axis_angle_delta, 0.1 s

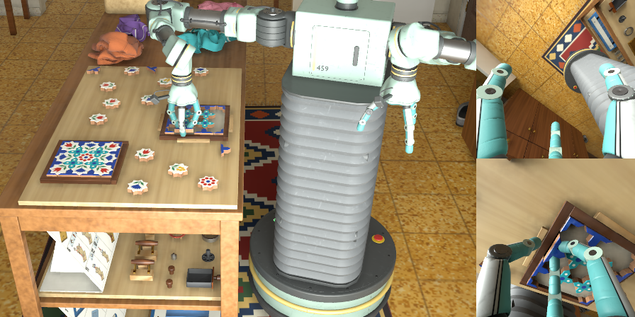R 270 -430 49, 0 1 -100, -97 -25 0, 28, tips 0 -34 146, 14 6 146, -14 6 146. L 425 190 225, 0 0 -100, 0 -100 0, 142, tips 0 82 147, 71 -41 147, -71 -41 147. Base. Camera 1850 186 1018, -81 -23 -54, -28 96 1

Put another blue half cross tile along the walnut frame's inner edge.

right position: 0.0 -0.1 -1.0; rotation: -0.52 0.05 -0.85 0.7; gripper: 1.3; thumb: 0.0 0.0 0.0; index: -0.7 -0.1 -0.3; middle: 0.7 -0.2 -0.2
left position: 0.0 0.0 0.0; rotation: -0.91 0.42 0.03 0.1
base: 0.0 0.0 0.0
